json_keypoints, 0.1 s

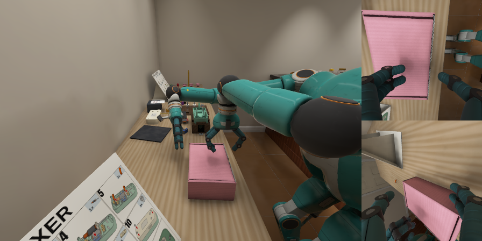R 643 -47 128, -11 71 -70, 3 -70 -71, 111, tips 0 -65 147, 12 64 148, -12 64 148. L 471 8 131, 0 -1 -100, -100 5 0, 60, tips 0 39 137, 12 -39 139, -12 -38 139. Base. Camera 605 532 479, 4 -91 -40, -100 -3 -3
{"right": {"points": [656.4, -132.1, 211.8, 641.1, -1.3, 174.7, 644.5, -93.5, 81.0], "thumb": [0.0, -64.5, 147.0], "index": [11.5, 64.1, 147.6], "middle": [-11.5, 63.9, 147.8]}, "left": {"points": [471.3, 8.3, 251.1, 431.2, 9.7, 131.1, 511.2, 5.4, 131.0], "thumb": [0.0, 39.0, 137.4], "index": [11.5, -38.5, 139.1], "middle": [-11.5, -37.8, 138.7]}, "base": [0.0, 0.0, 0.000]}

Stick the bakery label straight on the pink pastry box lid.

{"right": {"points": [656.3, -132.1, 211.7, 640.9, 3.8, 179.8, 644.6, -98.6, 75.9], "thumb": [0.0, -75.5, 146.0], "index": [11.5, 74.1, 146.6], "middle": [-11.5, 73.9, 146.8]}, "left": {"points": [471.3, 8.3, 251.0, 431.2, 9.8, 131.0, 511.3, 5.4, 131.0], "thumb": [0.0, 39.1, 137.3], "index": [11.5, -38.4, 139.2], "middle": [-11.5, -37.5, 138.3]}, "base": [0.1, -0.1, 0.000]}
